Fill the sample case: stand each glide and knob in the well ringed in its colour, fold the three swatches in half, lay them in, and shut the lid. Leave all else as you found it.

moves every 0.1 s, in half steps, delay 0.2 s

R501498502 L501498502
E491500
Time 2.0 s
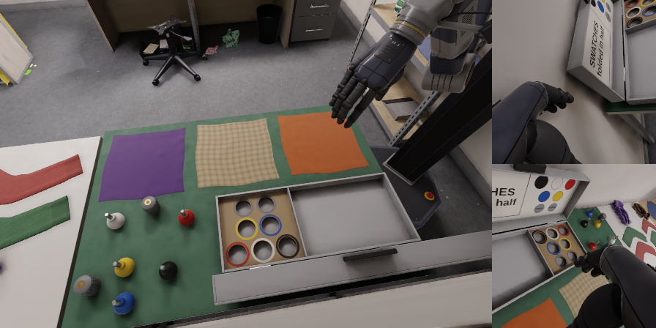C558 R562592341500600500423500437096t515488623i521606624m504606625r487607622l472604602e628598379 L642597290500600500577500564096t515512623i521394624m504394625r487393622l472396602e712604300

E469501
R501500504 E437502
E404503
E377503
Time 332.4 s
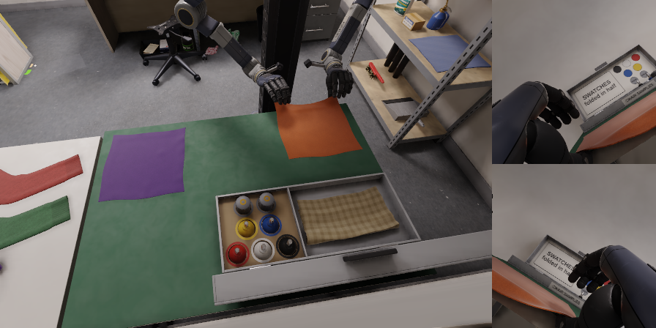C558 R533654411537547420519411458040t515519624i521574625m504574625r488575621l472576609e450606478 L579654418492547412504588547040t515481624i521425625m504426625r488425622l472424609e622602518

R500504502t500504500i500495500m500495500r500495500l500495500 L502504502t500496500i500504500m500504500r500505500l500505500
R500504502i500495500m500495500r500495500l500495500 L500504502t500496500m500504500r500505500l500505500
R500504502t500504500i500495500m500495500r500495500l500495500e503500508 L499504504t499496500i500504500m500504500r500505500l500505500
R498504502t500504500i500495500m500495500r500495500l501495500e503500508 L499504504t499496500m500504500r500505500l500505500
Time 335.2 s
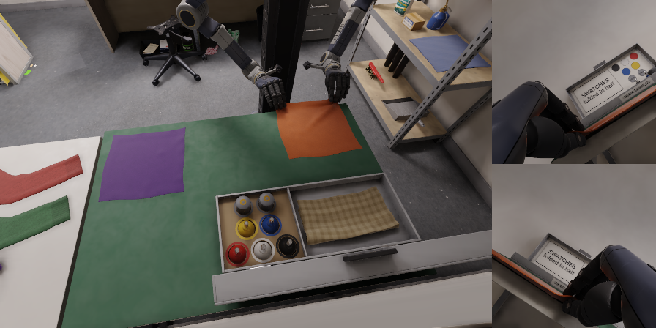C558 R533657413537547420519411458000t513537625i519552626m503548626r488547622l472549609e452607478 L580657420492547412504588547000t514460626i519447626m503451626r488453622l472451609e622603518

R501488496504502503500t504527489 L503488496502498498500
R501474490508502503500 L503476492506498499500
R500462484510502503500 L502464488508498499500
R501456480509502505500 L502458484510498497500
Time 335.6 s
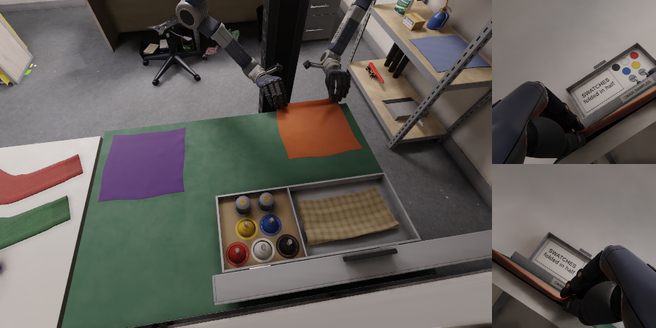C558 R533655412536548420520413456000t513539625i523549625m503548626r488547622l472549609e451606479 L580655419493548413504587548000t514460626i519447626m503451626r488453622l472451609e622602518

R503456476507502505500 L503456478508498497500e506480517
R502458472506500503500 L506458473506498499500
R503458466506500503500 L507460469506500499500
R503460464506500503500 L505460464506500499500
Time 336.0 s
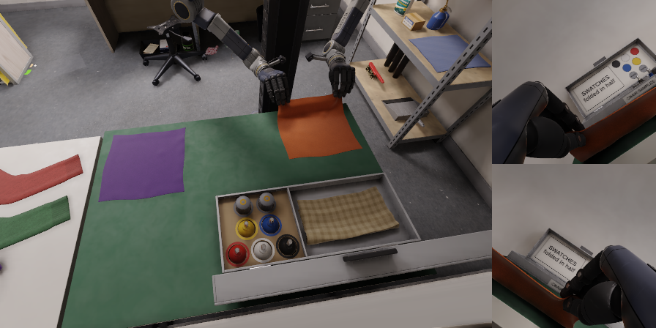C558 R534646407534555424522416450000t513539625i523549625m503548626r488547622l472549609e447601482 L580646414494555416504584554000t514460626i519447626m503451626r488453622l472451609e623597523

R503462462506500503500e504496515 L505462464506500501500
R503462462506500503500e508498517 L505464462506500501500
R502462460504500503500e512502514 L506464460506500499500
R502464460504500503500 L506462458506498499500
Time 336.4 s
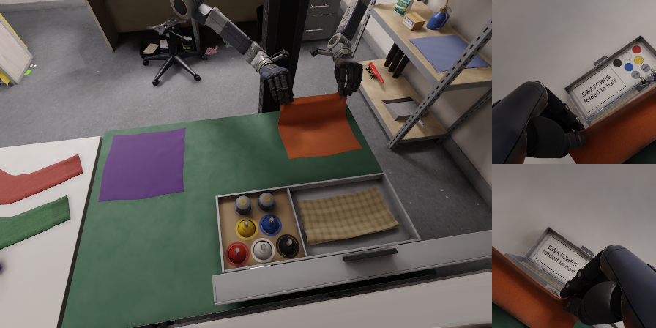C558 R535639400533559426524419446000t513539625i523549625m503548626r488547622l472549609e447600484 L581639407494558419504581558000t514460626i519447626m503451626r488453622l472451609e621597524

R504464460504500503500 L506462460504500499500
R503462462504500501500 L505464462
R503462462 L505464464502500500500
R503464462 L507464463
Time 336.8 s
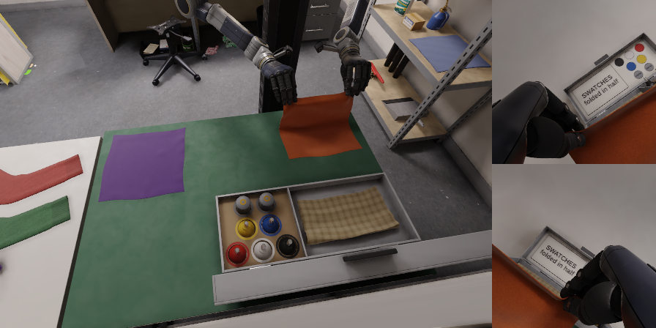C558 R536631391532562428525421444000t513539625i523549625m503548626r488547622l472549609e450602487 L582631399494561421505579561000t514460626i519447626m503451626r488453622l472451609e616599524

R503464462502500502500 L505464462
R501464462 L505464462502500498500
R501464464 L505466464
R501466464500502500500e571524514 L505468464
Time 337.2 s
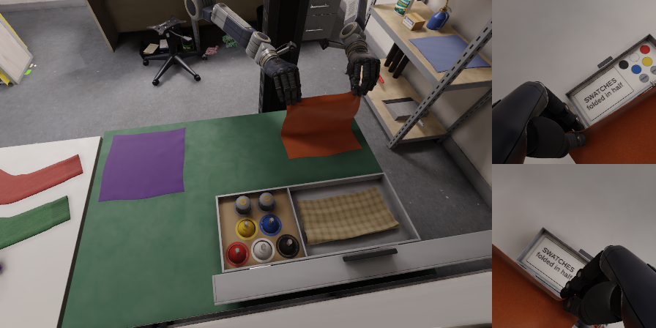C558 R536624383532563429526423442000t513539625i523549625m503548626r488547622l472549609e458605489 L583624391494562422504578562000t514460626i519447626m503451626r488453622l472451609e609604522

R501466466e547524495 L505470468
R503468468e505520468 L504472470
R502474470e477518450 L504472470
R501472468e471516437 L503470468502500500500
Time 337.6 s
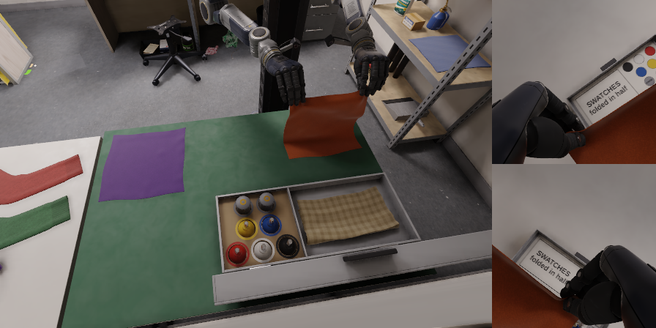C558 R537617376531563429525423442000t513539625i523549625m503548626r488547622l472549609e470610491 L584617384494563423505578563000t514460626i519447626m503451626r488453622l472451609e598609517

R501468464502500502500e477518432 L503468464
R503464462e489518436 L506466460
R506466460 L508464461e458520441
R506466460 L508464461e470520439
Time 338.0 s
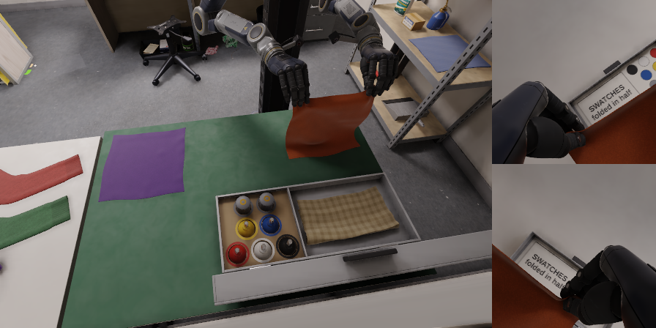C558 R538611368531564430526423441000t513539625i523549625m503548626r488547622l472549609e465614478 L584611376494564423505577564000t514460626i519447626m503451626r488453622l472451609e585613509

R503466462502500500500 L508466461502500498500e491522438
R501466462 L505466462e507524436
R504466460502500502500 L505466462502500500500
R504466460502502502500 L506466460504500501500
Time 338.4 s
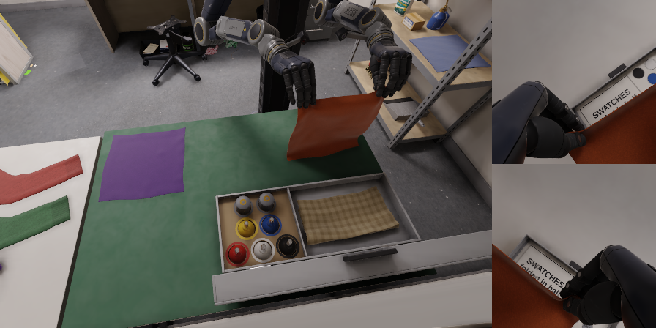C558 R539604359531565431526424440000t513539625i523549625m503548626r488547622l472549609e466618466 L585604367495565424505576565000t514460626i519447626m503451626r488453622l472451609e579617496

R503470462504502503500e598524482 L508468461
R502480470506502503500e650520507 L507472467502498498500
R502480474502500500500e666508510 L506478473502500498500
R500468470e645494486 L506480475502500500500
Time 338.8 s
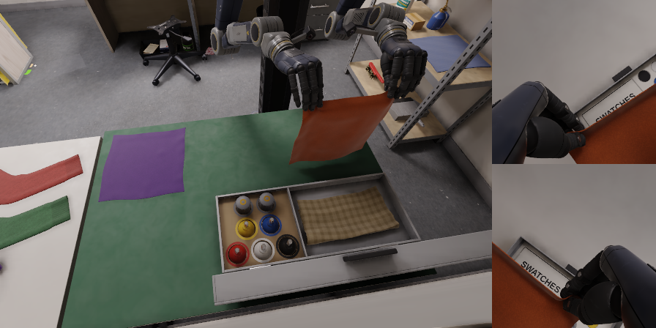C558 R540598351530568433527427438000t513540625i523549625m503548626r488547622l472549609e481623459 L586597358494567426505575566000t514460626i519447626m503451626r488453622l472451609e589623481

R503470466500500502500e622482467 L505476468504500501500e615486428
R499470462 L503470462e602474422
R499472464502500502500 L503472464
R500476472502500502500 L502476470502498500500
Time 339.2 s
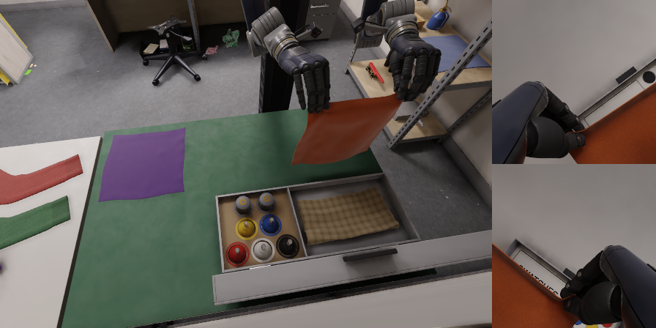C558 R541592343530569434527427437000t513540625i523549625m503548626r488547622l472549609e517621455 L587591351495569427505573568000t514460626i519447626m503451626r488453622l472451609e617621464

R499482480 L501482480
R498488488 L500486488
R497494495 L501492496500500498500
L500498500
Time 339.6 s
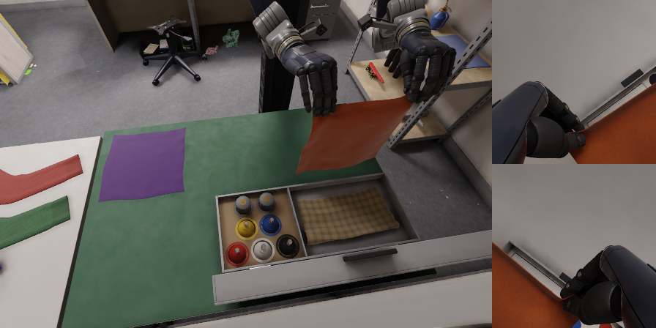C558 R541588337530570434528428436000t513540625i523549625m503548626r488547622l472549609e526617448 L587587345495569428504572569000t514460626i519447626m503451626r488453622l472451609e624618455

hold
hold
L500498502
hold
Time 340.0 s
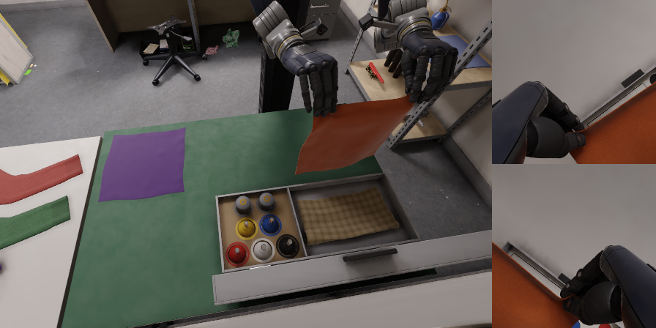C558 R541588337529569434528428436000t513540625i523549625m503548626r488547622l472549609e526617447 L587587345495570428505572569000t514460626i519447626m503451626r488453622l472451609e624617454

hold
R498498502
hold
hold
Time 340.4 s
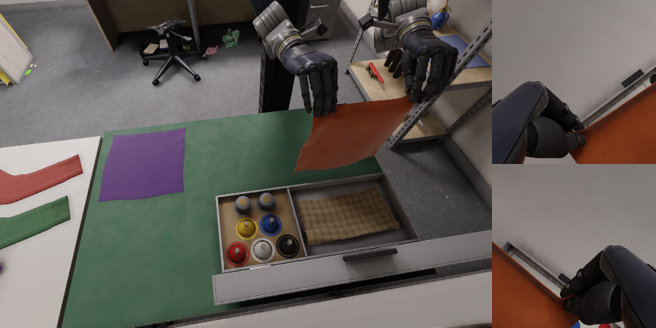C558 R541588337529569434528428436000t513540625i523549625m503548626r488547622l472549609e526617447 L587587345495570428505572569000t514460626i519447626m503451626r488453622l472451609e624617454

hold
hold
hold
hold
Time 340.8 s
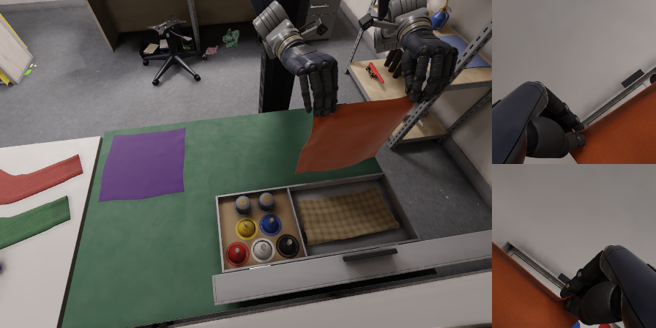C558 R541588337529569434528428436000t513540625i523549625m503548626r488547622l472549609e526617447 L587587345495570428505572569000t514460626i519447626m503451626r488453622l472451609e624617454

hold
hold
hold
hold
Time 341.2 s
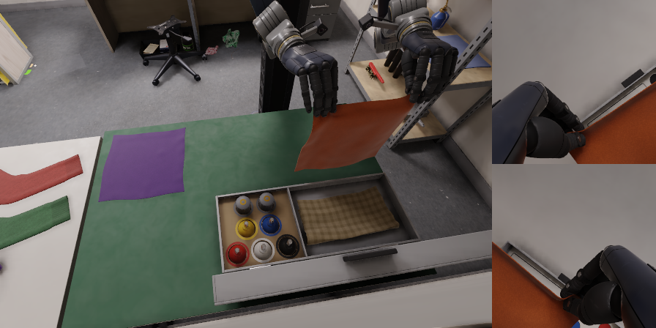C558 R541587337529569434528428436000t513540625i523549625m503548626r488547622l472549609e526617447 L587587345495570428505572569000t514460626i519447626m503451626r488453622l472451609e624617454

hold
R498500502502500500500
R499500496 L501500492502500500500
R500498486504500503500 L503500480504500501500
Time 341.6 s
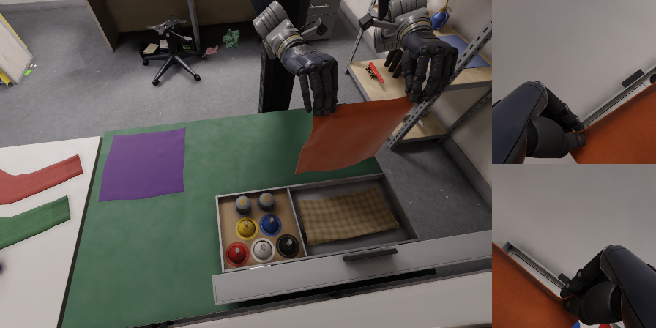C558 R541588337529570435528428436000t513540625i523549625m503548626r488547622l472549609e526616447 L587587345495570428505572569000t514460626i519447626m503451626r488453622l472451609e624617454

R501500478505500505500 L502500472506500499500
R501502476507500505500 L505500466508500499500
R501502476510500503500 L505502466508500499500
R499502478508502503500 L502502470508500499500
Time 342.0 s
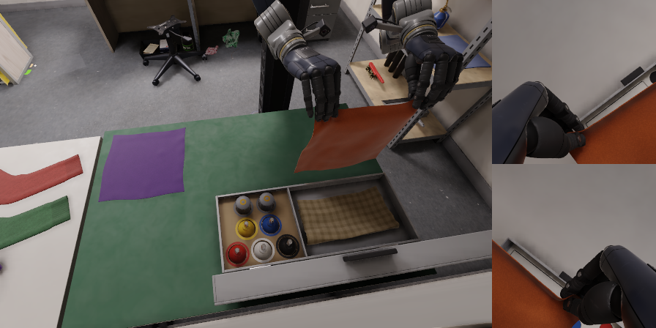C558 R542588333528572437530431434000t513540625i523549625m503548626r488547622l472549609e529614444 L588588340495572431505569572000t514460626i519447626m503451626r488453622l472451609e626615449

R500506484508502503500 L504506474508500499500
R500510486508500503500 L503512478508500499500
R500520488507500505500e510488485 L503520482508500499500
R497528490507500505500e507494493 L503528482508500499500
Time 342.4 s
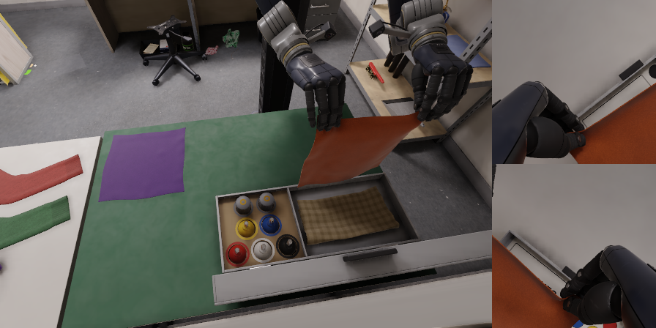C558 R542590328526578442531437429000t513540625i523549625m503548626r488547622l472549609e534610437 L589590333495577436505564577000t514460626i519447626m503451626r488453622l472451609e630610441

R500530488508500503500 L503530482508500499500
R498528484508500503500 L503528482508500499500
R501528482508500503500 L503526482508500499500e508488485
R501526480506500503500 L503526480508500499500e506486485
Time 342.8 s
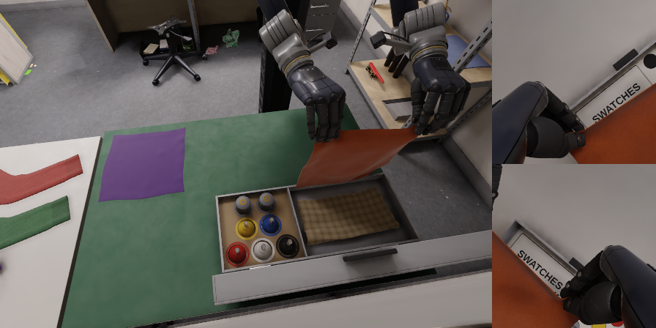C558 R543596326524581446533441426000t513540625i523549625m503548626r488547622l472549609e535609436 L589595329495580441506559580000t514460626i519447626m503451626r488453622l472451609e630609439

R501526480504500503500 L505526480e502490488
R499524480 L503526480502500498500
R499524480502502500500 L503526480502500498500
R499524480504502501500 L503524480502500498500
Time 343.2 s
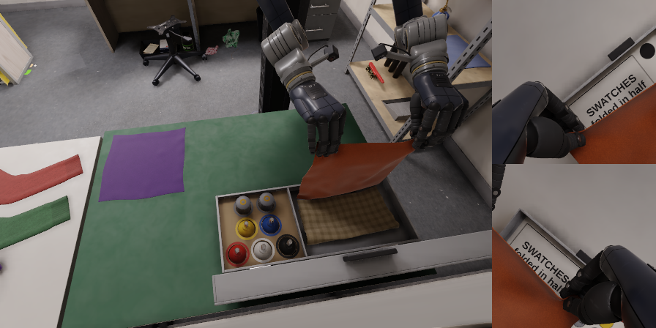C558 R543602321522584450534445424000t513540625i523549625m503548626r488547622l472549609e535608433 L590601325495583445506556583000t514460626i519447626m503451626r488453622l472451609e631607436

R501524478502500502500 L503524480502500498500
R501524478502500502500 L503522478502500500500
R501524478 L505522479502498500500
R499522478502500500500 L505524480502498498500
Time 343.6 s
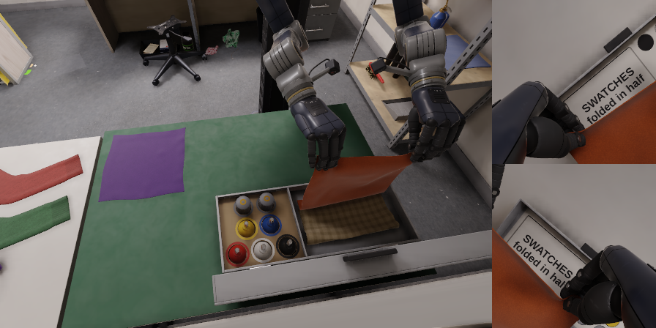C558 R544608315521585452534447422000t513540625i523549625m503548626r488547622l472549609e534607430 L591608319496584447506554584000t514460626i519447626m503451626r488453622l472451609e630605434

R499522478502500500500 L503524480502500498500
R501522478502500502500 L503522478502500500500
R501522478502500502500 L505522479502500500500
R499522476 L505522479502500498500
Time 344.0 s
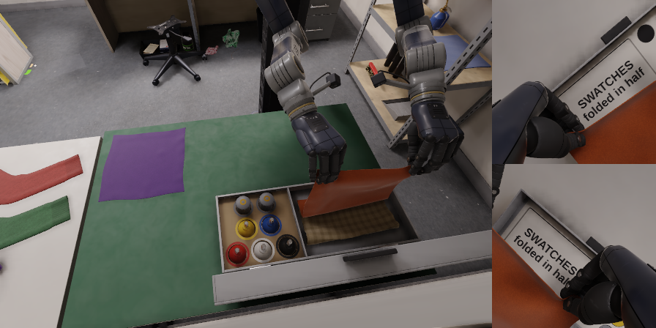C558 R545613310521586453535449421000t513540625i523549625m503548626r488547622l472549609e534606426 L591613315496585448506552585000t514460626i519447626m503451626r488453622l472451609e629604431

R501522476502500500500 L503522478502500498500
R499520476 L503522478502500498500
R500520474502500502500e503484476 L505520477502500500500
R500520474 L503520476502500500500
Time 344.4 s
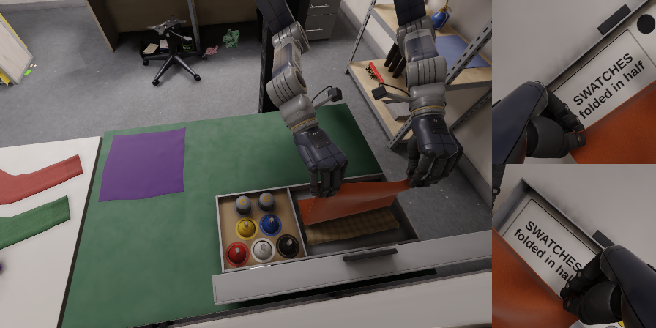C558 R546618305520587455535450421000t513540625i523549625m503548626r488547622l472549609e533604423 L592617310496586450506551586000t514460626i519447626m503451626r488453622l472451609e629603429

R502520474502502500500 L503520478502500498500
R502520474502502500500 L505520479502500498500
R502518474502500502500 L505520477502500498500
R500518474502500502500 L505518477504498501500
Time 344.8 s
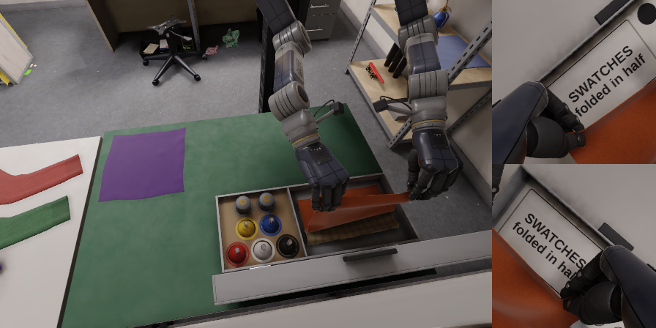C558 R546622299520588456535452420000t513540625i523549625m503548626r488547622l472549609e533601418 L593622305496587451507549587000t514460626i519447626m503451626r488453622l472451609e628601425

R500518472502500500500 L503518476
R500518472502500500500 L503518476502500498500
R500514474 L503516478
R501510480502500502500 L505512482
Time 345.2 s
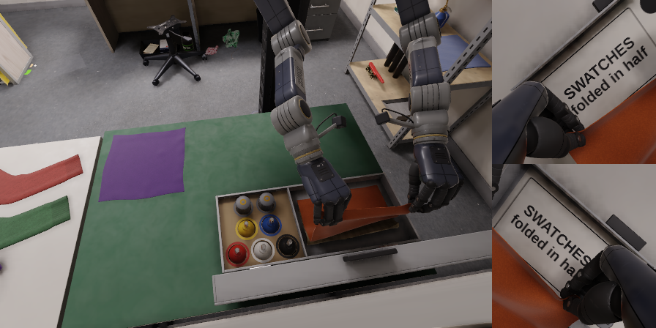C558 R547627293519589458536454419000t513540625i523549625m503548626r488547622l472549609e532598413 L593626299496588453506547588000t514460626i519447626m503451626r488453622l472451609e625597420

R500506486 L504508488502500500500
R499504490 L503504494
L502502498
hold
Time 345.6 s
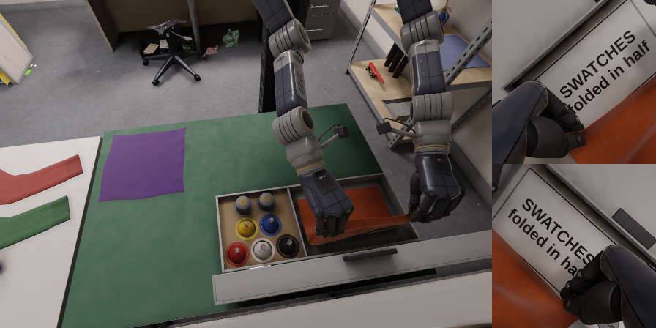C558 R548630289518589459537455418000t513540625i523549625m503548626r488547622l472549609e529595407 L594629295496589455507546589000t514460626i519447626m503451626r488453622l472451609e624594417

hold
hold
hold
hold
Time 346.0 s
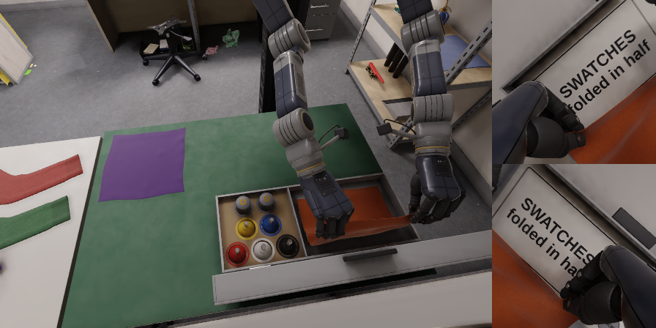C558 R548630288518589459536455418000t513540625i523549625m503548626r488547622l472549609e529594407 L594629295496589455507546589000t514460626i519447626m503451626r488453622l472451609e623594416

hold
R497504504 L499504506
R497508506 L497510508
R497512510 L496514512500498498500
R496512514 L496516514e497504504
R496514516500502500500 L496516516502500498500e501504504
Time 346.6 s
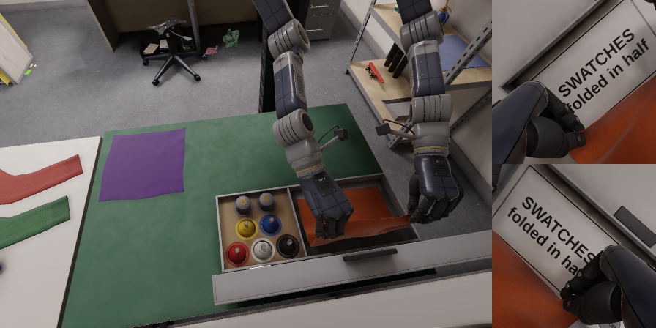C558 R548631288518589459536455418000t513540625i523549625m503548626r488547622l472549609e529595407 L594630295496589455507546589000t514460626i519447626m503451626r488453622l472451609e623594416

R495516518502502500500 L495516518504500501500e499506506
R495516518504500501500 L495516520504500501500e499508506
R495514518504500503500 L497514518504500499500
R495514520504500503500 L495516520
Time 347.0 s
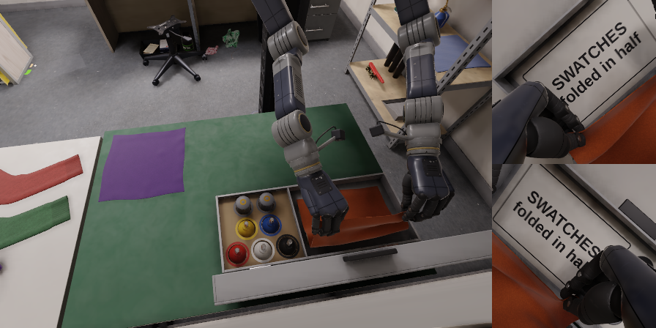C558 R547634291518590459536456418000t513540625i523549625m503548626r488547622l472549609e529597410 L593634298497590456506544590000t514460626i519447626m503451626r488453622l472451609e623596418

R495514520 L495512520504500501500
R495512518504500501500 L497512520504500501500
R497514518 L497514520504500499500
R497512518504500503500 L497514520504500499500
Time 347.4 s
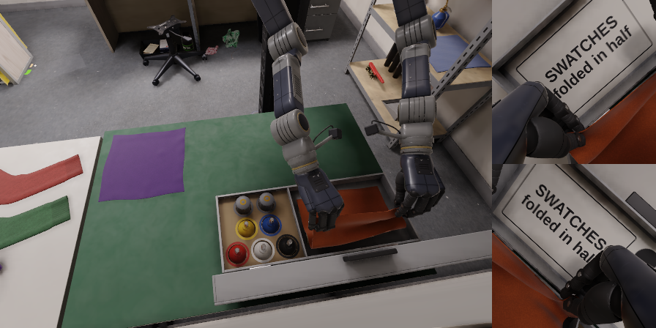C558 R546637295517591461536458417000t513540625i523549625m503548626r488547622l472549609e529599412 L592638302497591458506542591000t514460626i519447626m503451626r488453622l472451609e623599421

R495512518504500503500 L497512518504500499500
R495512518504500503500 L495512520
R495514518504500503500 L495512520504500501500
R497512518504500501500 L497512520504500501500
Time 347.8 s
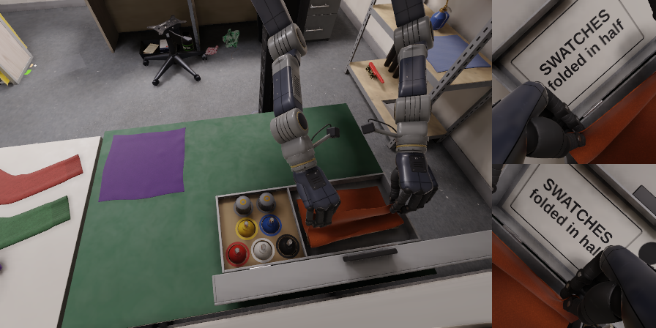C558 R546641299515592465537461415000t513540625i523549625m503548626r488547622l472549609e529602415 L591641306498592462507539592000t514460626i519447626m503451626r488453622l472451609e624601424

R497512520504500501500e505502507 L497512520504500499500
R497512520504500503500 L497514520504500499500
R495512518504500503500 L497512518504500499500
R495512518504500503500 L497512520504500499500
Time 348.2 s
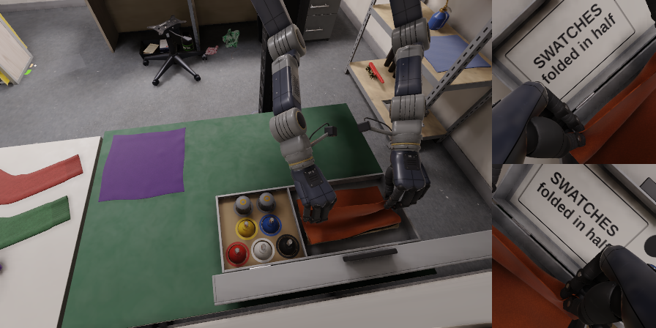C558 R545644302514593467537464414000t513540625i523549625m503548626r488547622l472549609e530603418 L591644310498593464506536593000t514460626i519447626m503451626r488453622l472451609e624603426

R495512518504500501500 L495512520504500501500
R497514518504500501500 L497512520504500501500
R497514518504500503500 L497512518504500499500
R497510518504498503500 L497512518504500499500
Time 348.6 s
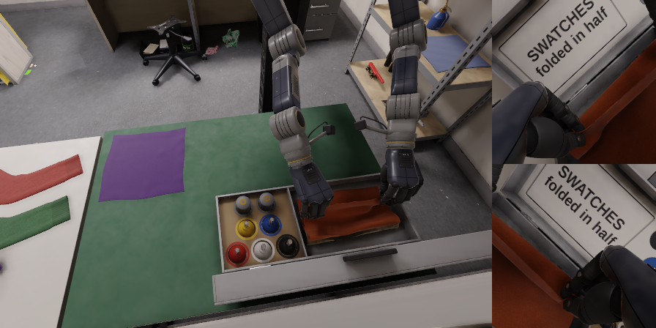C558 R545647305513594470538467413000t513540625i523549625m503548626r488547622l472549609e530604420 L590647314498594467506533594000t514460626i519447626m503451626r488453622l472451609e624605428

R496508514 L496510516504500501500
R497506510502500500500 L498506512
R497504508 L499504508502500498500
R499502506502500500500
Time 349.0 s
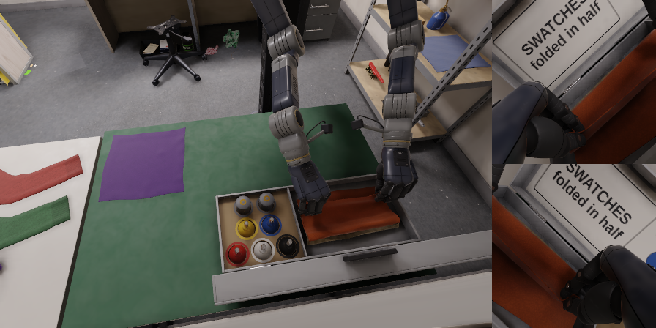C558 R544650309512595472539470413000t513540625i523549625m503548626r488547622l472549609e530606422 L590650317498595470506530595000t514460626i519447626m503450626r488453622l472451609e624607430

hold
hold
hold
hold
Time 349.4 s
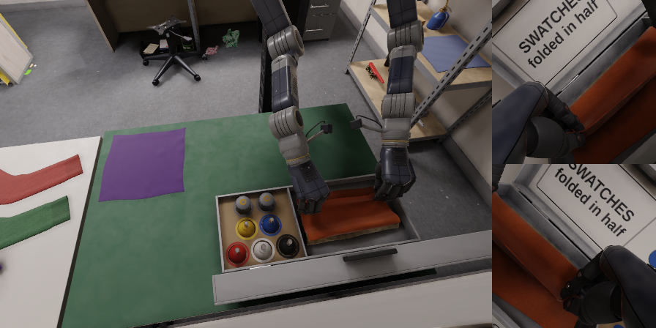C558 R544651310512596473538471412000t513540625i523549625m503548626r488547622l472549609e530606422 L590651318499596471507529595000t514460626i519447626m503450626r488453622l472451609e624607430

hold
L499496504
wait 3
R497498506 L497500506
R496498512 L497500510500500502500
R498498514 L498500512
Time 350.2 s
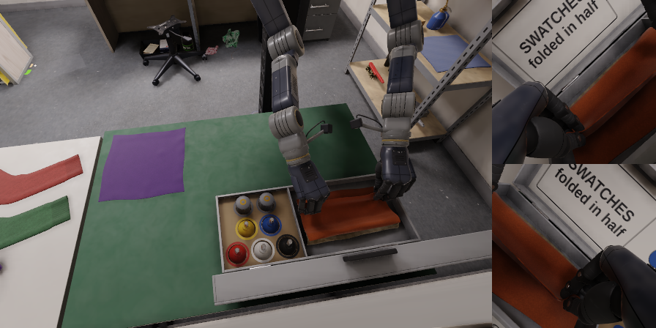C558 R544651310512596473539471413000t513540625i523549625m503548626r488547622l472549609e530606423 L590650318499596471507529595000t514460626i519447626m503450626r488453622l472451609e624607431

R498498512 L499498510
L499498506
R497500504
hold
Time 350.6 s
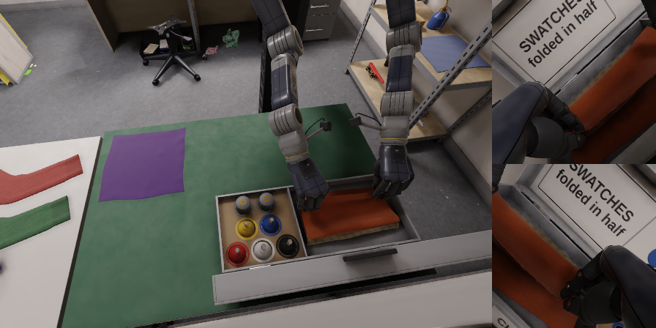C558 R544650312512596473539471413000t513540625i523549625m503548626r488547622l472549609e530607425 L589650320498596470506530595000t514460626i519447626m503450626r488453622l472451609e624608432

hold
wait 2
R497496504
hold
hold
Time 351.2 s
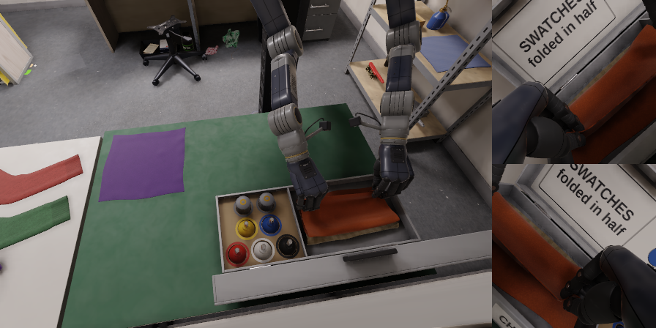C558 R544651312512596473539471413000t513540625i523549625m503548626r488547622l472549609e530607425 L589651320498596471506530595000t514460626i519447626m503450626r488453622l472451609e624608432

hold
Rt504522491i496488495m502494496r500502500l500502500 Lt503476490i501512495m502506496r500498500l500499500
Rt503508496i498499499m501503498r499509501l499507501 Lt502490495i502503497m501497498r499492500l499493500
Rt502493499i500513501m501511498r500515500l499516501 Lt501506498i502489500m501487500r500485500l500484500
Rt502488500i501515500m500512499r500518501l501516500 Lt500513499i500489499m500487499r500482501
Rt502486500i500516498m500514500r500511499l501511499 Lt500515500i500489500m500488500r500489500
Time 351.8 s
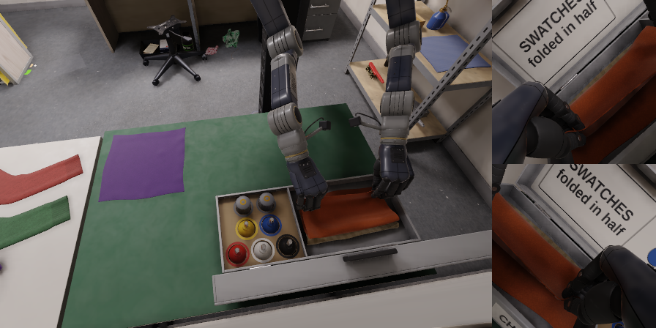C558 R544650312512596473539471413000t513540624i520550626m504550626r487550622l472552610e530608425 L589651320498596471506529595000t515460625i521446626m504448626r487450622l472449609e624608432

Rt501492501i499508499m500508501l501505499 Lt500508501i500495500m500495500l501494500
Rt500498500i500502500 Li500499500
hold
Ri500499500
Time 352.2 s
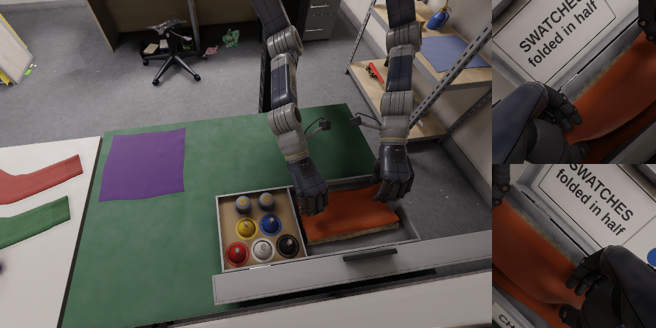C558 R544650312512596473539471413024t515528624i521567625m504566625r487566621l472568609e530608425 L589651320498596471506529595024t515472624i521434625m504434625r487434622l472434609e624608432

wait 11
R499498506504500503500 L497500504504500501500
R499498508505500505500 L497500506508500499500
R499498510509500505500 L499500508512500498500
R499500510513500506500 L499498510514500498500e509480479
